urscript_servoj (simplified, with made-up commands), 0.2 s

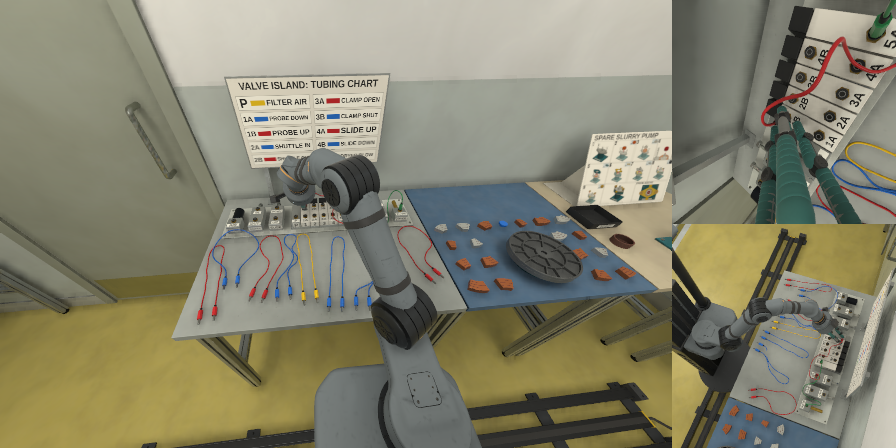R joints -2 -31 33 86 -44 41 75, 730 226 74, 58 0 -81, -39 -88 -28, 28. Torso joints 594. Base. Head -5 44. Camera 22 162 633, 72 -6 -69, -9 -100 0
servoj([-0.0301, -0.5480, 0.5720, 1.4972, -0.7733, 0.7134, 1.3040])
rq_move(200)
set_torso([0.594])
set_base([0.000, 0.000, 0.0000])
set_head([-0.0862, 0.7670])

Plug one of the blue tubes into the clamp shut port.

servoj([-0.0352, -0.5638, 0.5002, 1.5332, -0.7721, 0.7600, 1.2855])
